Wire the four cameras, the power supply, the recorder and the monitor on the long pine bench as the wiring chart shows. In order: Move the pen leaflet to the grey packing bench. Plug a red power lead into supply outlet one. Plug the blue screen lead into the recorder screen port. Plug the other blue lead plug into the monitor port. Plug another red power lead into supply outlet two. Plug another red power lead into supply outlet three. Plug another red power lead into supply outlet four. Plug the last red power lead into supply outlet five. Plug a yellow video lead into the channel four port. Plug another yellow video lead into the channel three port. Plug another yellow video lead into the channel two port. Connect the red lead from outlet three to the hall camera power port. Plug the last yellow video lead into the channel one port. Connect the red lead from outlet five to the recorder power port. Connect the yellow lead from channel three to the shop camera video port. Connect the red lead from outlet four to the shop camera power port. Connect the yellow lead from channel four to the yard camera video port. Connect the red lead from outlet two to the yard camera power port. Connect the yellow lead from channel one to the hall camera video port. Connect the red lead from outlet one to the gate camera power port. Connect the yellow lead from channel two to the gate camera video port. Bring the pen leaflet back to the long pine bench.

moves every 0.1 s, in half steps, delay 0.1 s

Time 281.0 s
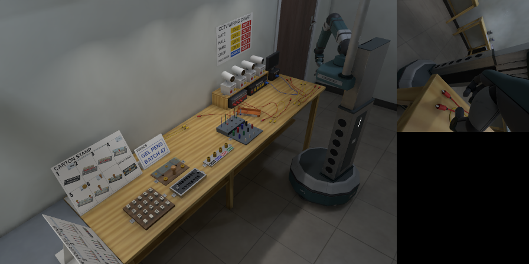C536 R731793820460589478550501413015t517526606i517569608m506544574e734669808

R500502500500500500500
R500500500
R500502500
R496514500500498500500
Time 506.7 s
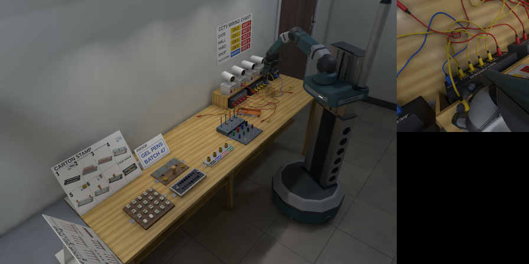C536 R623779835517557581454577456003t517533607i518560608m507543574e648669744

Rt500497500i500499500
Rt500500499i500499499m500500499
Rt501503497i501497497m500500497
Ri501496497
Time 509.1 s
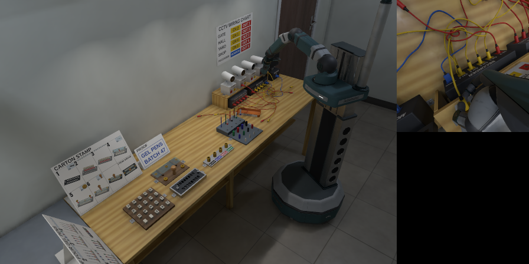C536 R621779836517557580454577455000t519536605i518557608m507545563e648671744

R502496498
R504496497
R504498497i504483488
hold
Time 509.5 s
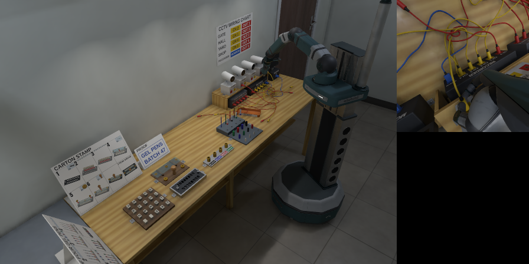C536 R622778836517557581454577456000t517536605i518557608m507545563e648670744

hold
Rt501507497i502490495
Rt501500500i500499500
Rt500498500i500502500
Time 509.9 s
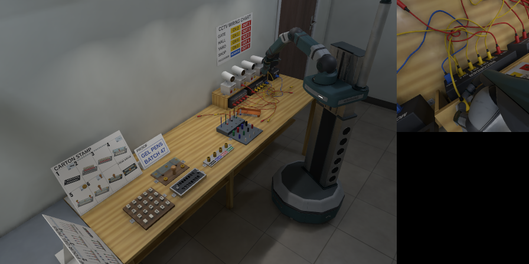C536 R622778836517557581454577456001t517536606i518558609m507545563e648670744

R500498498t500496501i499504499
Rt500491501i499510499m500499503
Rt500491501i499510498m500499507
Rt500495500i499506499m500498507
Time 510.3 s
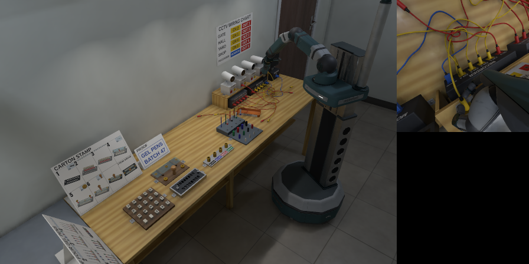C536 R622778836517557581454577456013t517528607i517567608m507544566e648670744

Ri500501500m500499507
Rm500500505
hold
R500494490i500499500m499501502
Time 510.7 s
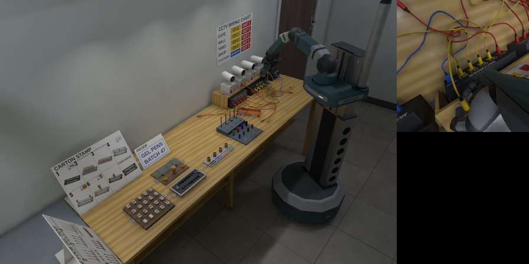C536 R622778836517557581454577456014t517526606i517568608m507543573e648670744

R504484473
R517474455500504502500
R538466437501512504500m500500501
R552474434498528511500
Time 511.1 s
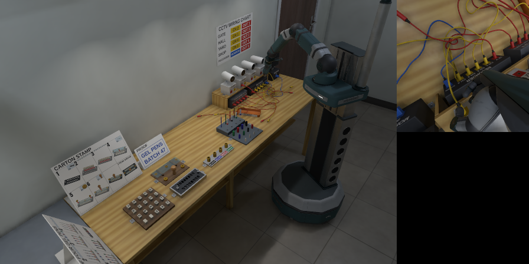C536 R625774829518557581452576457014t517527606i517567608m506544574e649663741

R553494451497548521500
R549512465496562527500
R548518472497566529500
R548518474497566529500
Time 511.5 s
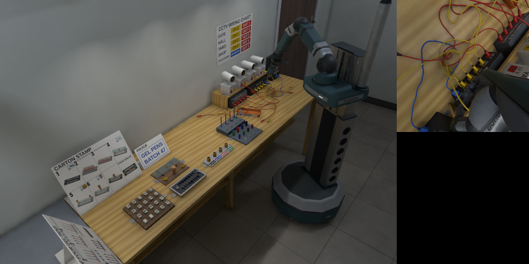C536 R636774818537562569428566479014t517527606i517567608m506544574e653652738

R546518474497566531500
R544520474497566531500
R543522477497566531500
R543522477499564533500
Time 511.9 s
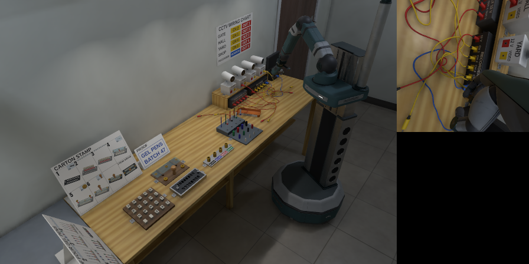C536 R647778812549574545413547518014t517527606i517567608m506544574e658651739

R543522477499564533500
R543520477500566535500
R543522477500566535500
R543522477502564534500
